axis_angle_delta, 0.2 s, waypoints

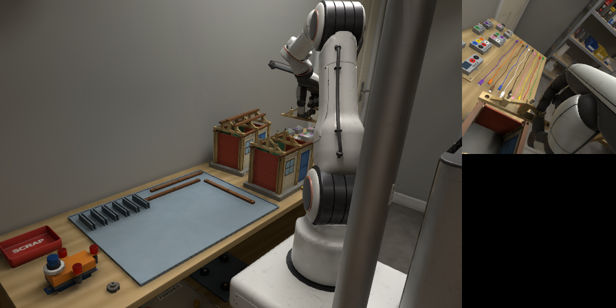R 457 -544 267, -1 -4 -100, -6 -100 4, 0, tips 25 53 154, 27 79 157, 9 64 89, -15 60 80, -31 60 72. Base. Camera -208 623 616, 63 -69 -36, -73 -68 4

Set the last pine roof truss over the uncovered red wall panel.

position: 0.6 -2.6 -3.5; rotation: -0.90 -0.43 0.09 1.3; gripper: 0.1; thumb: 0.3 1.3 -0.6; index: 0.2 -1.4 -0.8; middle: 0.0 0.0 0.0; ring: 0.0 0.0 0.0; little: 0.1 -0.1 0.0
